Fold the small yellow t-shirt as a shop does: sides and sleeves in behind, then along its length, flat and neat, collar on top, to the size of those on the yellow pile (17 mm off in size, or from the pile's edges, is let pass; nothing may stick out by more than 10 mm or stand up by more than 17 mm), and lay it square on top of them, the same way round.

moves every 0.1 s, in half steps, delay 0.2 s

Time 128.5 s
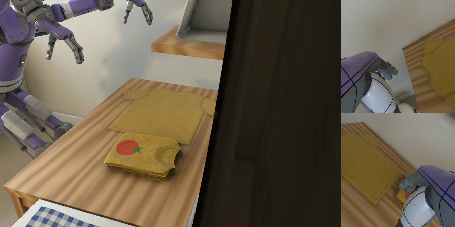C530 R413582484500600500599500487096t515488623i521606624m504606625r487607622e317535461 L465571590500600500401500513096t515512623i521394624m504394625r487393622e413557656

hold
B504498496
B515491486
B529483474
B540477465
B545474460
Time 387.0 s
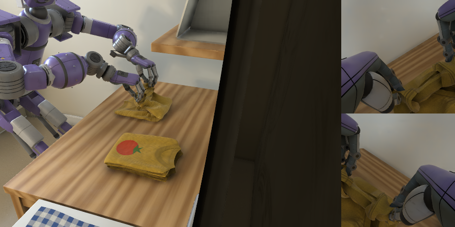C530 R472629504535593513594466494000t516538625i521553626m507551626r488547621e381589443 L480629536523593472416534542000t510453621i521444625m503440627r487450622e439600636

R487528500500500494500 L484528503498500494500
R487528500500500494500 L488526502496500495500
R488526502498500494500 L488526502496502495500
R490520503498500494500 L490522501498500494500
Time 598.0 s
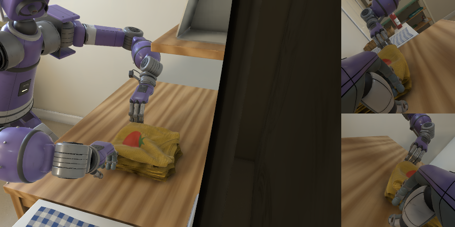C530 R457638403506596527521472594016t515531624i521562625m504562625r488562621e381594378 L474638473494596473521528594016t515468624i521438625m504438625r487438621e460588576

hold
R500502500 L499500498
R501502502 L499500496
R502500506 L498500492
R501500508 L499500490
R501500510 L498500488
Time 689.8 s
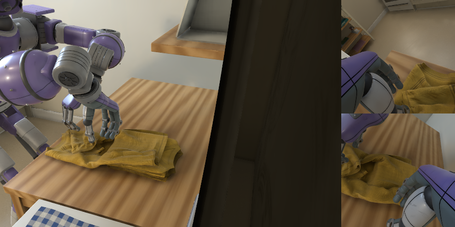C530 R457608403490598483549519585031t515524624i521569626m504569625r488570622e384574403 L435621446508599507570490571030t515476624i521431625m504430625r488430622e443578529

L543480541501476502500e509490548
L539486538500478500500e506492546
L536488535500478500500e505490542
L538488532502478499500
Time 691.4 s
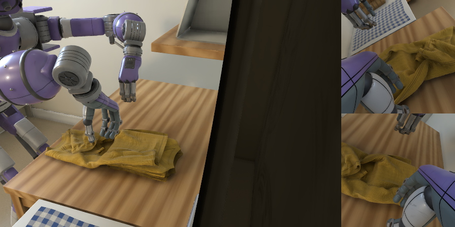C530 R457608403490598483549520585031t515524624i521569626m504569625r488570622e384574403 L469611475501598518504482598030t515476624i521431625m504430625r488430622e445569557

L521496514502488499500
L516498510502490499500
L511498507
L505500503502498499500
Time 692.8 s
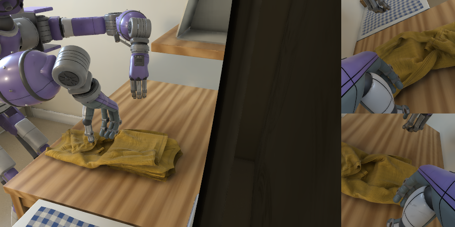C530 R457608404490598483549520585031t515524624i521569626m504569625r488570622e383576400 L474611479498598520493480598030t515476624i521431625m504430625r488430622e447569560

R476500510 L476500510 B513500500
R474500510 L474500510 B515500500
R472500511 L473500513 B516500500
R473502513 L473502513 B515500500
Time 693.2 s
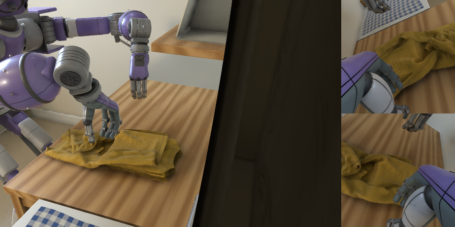C530 R457608404490598483549520585031t515524624i521569626m504569625r488570622e383578393 L474611479499598520493480598030t515476624i521431625m504430625r488430622e451569562

R473500513 L473500513e495494518 B515500500
R471498514 L470498512e494492521 B515500500
R474500510 L476500510 B514500500
R476502510 L476502510 B513500500
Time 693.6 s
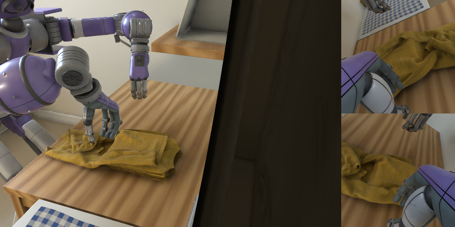C530 R457608404491598483550520585031t515524624i521569626m504569625r488570622e384580387 L474611479499598520493480598030t515476624i521431625m504430625r488430622e456568564

R480500509 L478500509 B512500500
R482498508 L482500508 B510500500
R483500507 L485500507 B508500500
R489500504 L489500506 B506500500
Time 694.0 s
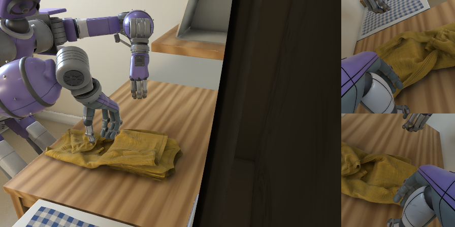C530 R457608403490598483549520585031t515524624i521569626m504569625r488570622e385581383 L474611479499598520493480598030t515476624i521431625m504430625r488430622e460568564

R492500502 B504500500
L496500501
R498500501 L498500501
hold
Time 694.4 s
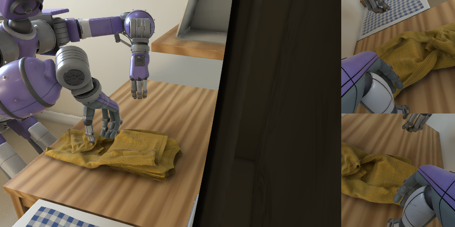C530 R457608403490598483549520585031t515524624i521569626m504569625r488570622e385582381 L475611479498598520493480598030t515476624i521431625m504430625r488430622e462568565

hold
hold
L504504499498500501500
L510508499496498499500
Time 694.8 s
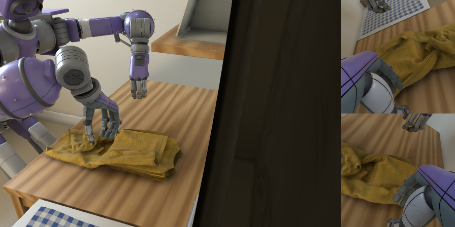C530 R457608403490598483549519585031t515524624i521569626m504569625r488570622e385582381 L474611479498598520493480598030t515476624i521431625m504430625r488430622e462568565

L518516498491496499500
L524520496487496498500
L530526495485496499500
L532530496483494499500
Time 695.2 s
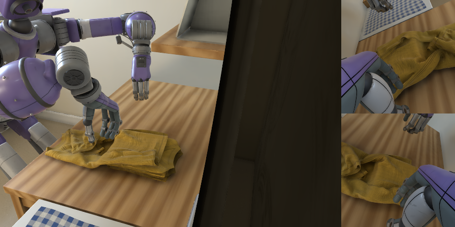C530 R457608403490598483549519585031t515524624i521569626m504569625r488570622e385582381 L477613478499599515491485598030t515476624i521431625m504430625r488430622e461571567

L534532495482494497500
L534532493482496497500
L530530495485496499500
L527530493487498498500
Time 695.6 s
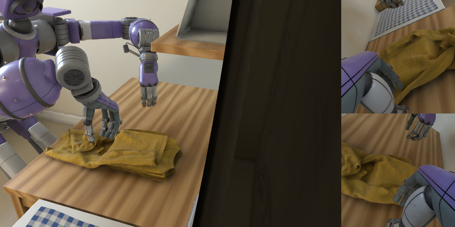C530 R457608403490598483549519585031t515524624i521569626m504569625r488570622e385582381 L485620477500600503487497599030t515476624i521431625m504430625r488430622e460577570

L525528492489498497500
L520528491489500497500
L520530489489500497500
L519530488489500499500
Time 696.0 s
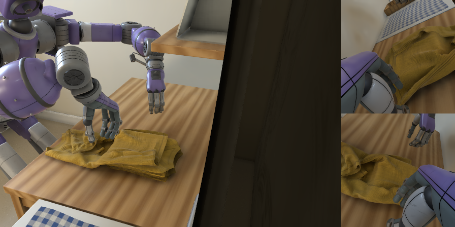C530 R457608403490598483549519585031t515524624i521569626m504569625r488570622e385582381 L490626475501600493485507599030t515476624i521431625m504430625r488430622e460582570

L519528486489500499500e501514491
L519528486491500499500
L515524487493500498500
L511522488493500498500
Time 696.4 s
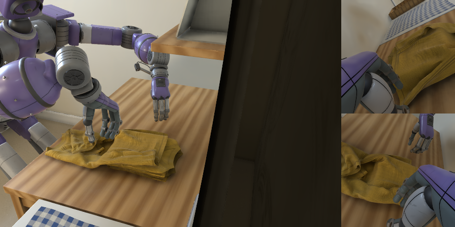C530 R457608403490598483549520585031t515524624i521569626m504569625r488570622e385582381 L495632472502599485486515598030t515476624i521431625m504430625r488430622e460586568

L510514491
L504510494496500499500
hold
hold
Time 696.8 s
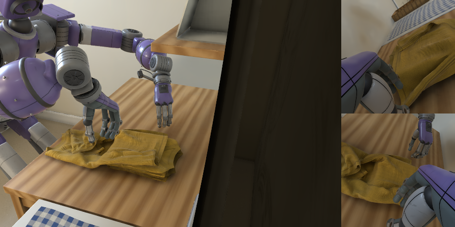C530 R457608403490598483549520585031t515524624i521569626m504569625r488570622e385582381 L497637469503598481486519597030t515476624i521431625m504430625r488430622e460589567

L500500500
hold
L500502500
L500506500
L499512498
L499520496
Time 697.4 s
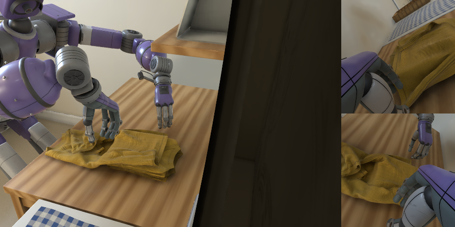C530 R457608403490598483549520585031t515524624i521569626m504569625r488570622e385582381 L497637469503598480486520597030t515476624i521431625m504430625r488430622e460589567

L497526497498500501500
L497528497
L499528496497500499500
L499522496
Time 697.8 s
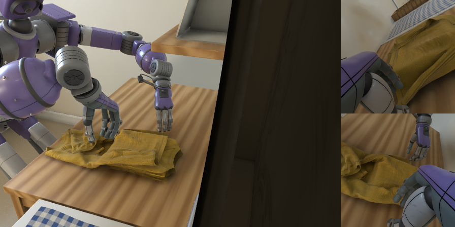C530 R457608403490598483549520585031t515524624i521569626m504569625r488570622e385582381 L497642468503598479486521597030t515476624i521431625m504430625r488430622e459592566

L499514498
L500508500
hold
L500500500
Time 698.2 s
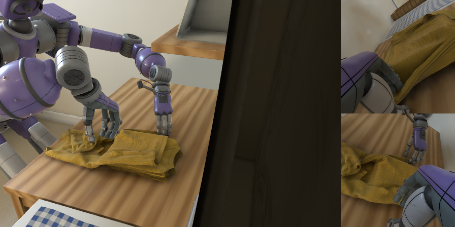C530 R457608403490598483549520585031t515524624i521569626m504569625r488570622e385582381 L497646468503598479486522597030t515476624i521431625m504430625r488430622e459594566

hold
Lt500497500i500502500m500502500r500503500
L499500498498500501500t500495500i500504500m500504500r500506500
L501500497496500499500i500504500m500504500
L501500497494500500500t500496500i500504500m500504500r500506500
L501500497494500500500t500497500i500504500m500504500r500506500
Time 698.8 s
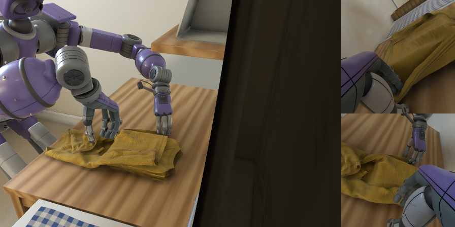C530 R457608403490598483549520585031t515524624i521569626m504569625r488570622e385582381 L497646467503597477486523596023t515472624i521434625m504434625r488435622e459595566

L501500497493500498500t500497500i500504500m500504500r500506500
L499500498491498499500t500497500i500505500m500504500r500506500
L499500496489500499500t500497500i500505500m500504500r500506500
L499502496489500497500t500497500i500505500m500505500r500506500
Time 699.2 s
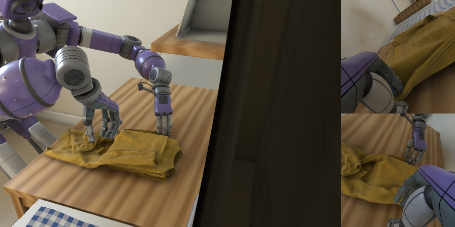C530 R457608403490598483549519585031t515524624i521569626m504569625r488570622e385582381 L497646467504596472486529595015t515469624i521439625m504438625r488442622e458596567

L499502498487500498500t500496500i500505500m500505500r500506499
L500502500483500499500t500496500i500505500m500505500r500506499
L502500499480500498500t500496500i500505500m500505500r500506500
L500502500480500496500t500496500i500505500m500505500
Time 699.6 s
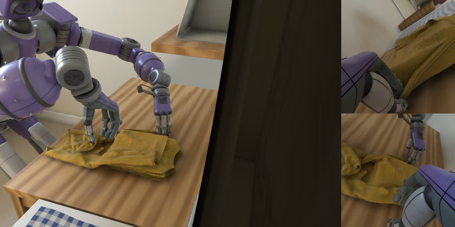C530 R457608403490598483549519585031t515524624i521569626m504569625r488570622e385582381 L497646466505592462487538591005t515465624i521445626m504444625r488449621e456600569

L500502500478500497500t500496500i500505499m500505500
L500502500480500498500t500496500i500506499m500505500
L500502500t500495500m500505500
L500502500496500499500t500494500
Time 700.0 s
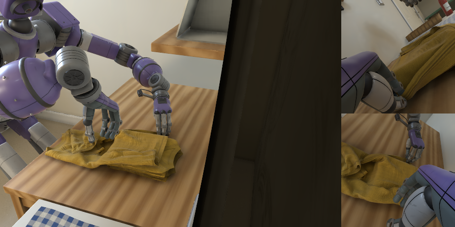C530 R457608403490598483549519585031t515524624i521569626m504569625r488570622e385582381 L497646465507585448488552584000t515462625i521448626m504450625r488453622e451608570

Lt500491498i499506498m500503499
Lt502476490i498515494m501507496
Lt504464481i497523489m502512493
Lt505460477i496525487m502513492
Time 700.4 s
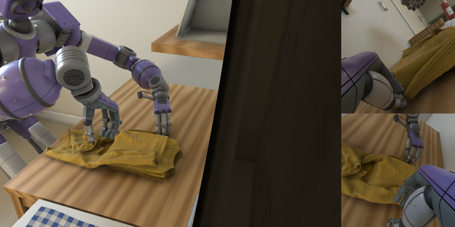C530 R457608403490598483549520585031t515524624i521569626m504569625r488570622e385582381 L497646465508584447488554583000t515461626i522449626m504451626r488453622e450609571

Lt505461478m502512493
hold
Li496526487
Lt505464480
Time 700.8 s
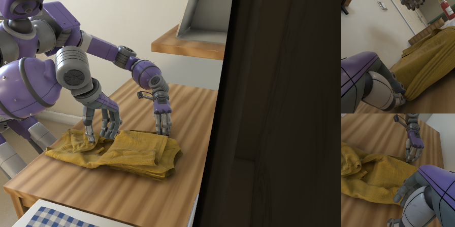C530 R457608403490598483549520585031t515524624i521569626m504569625r488570622e385582381 L497646465507584447488554583000t515457624i522448626m504453625r488453622e450609570

hold
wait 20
L503494501502500499500
L506486504506502500500e511476503
L508476506509502501500e518466503
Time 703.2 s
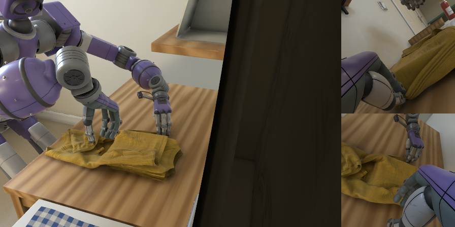C530 R457608403490598483549520585031t515524624i521569626m504569625r488570622e385582381 L497646465507584447488554584000t516457624i522447626m504453625r488453622e451609571

L511470507511502501500e517464501
L510468505513504502500
L509468503513504502500
L506470498513504502500
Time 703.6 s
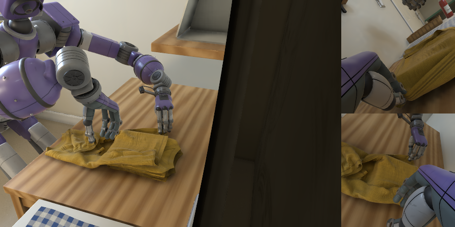C530 R457608403490598483549520585031t515524624i521569626m504569625r488570622e385582381 L499641467506588453489548587000t515457624i522447626m504453625r488453622e454601571

L504472494513502500500
L503472489516502499500
L500472487518502498500
L502472487518500496500
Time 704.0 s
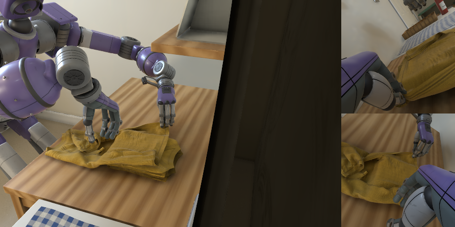C530 R457608403490598483549520585031t515524624i521569626m504569625r488570622e385582381 L500635466504592462491538592000t515457624i522447626m504453625r488453622e458595568

L501476485518502496500
L501480483518502496500
L498482482518502496500e516466470
L498484480517504495500
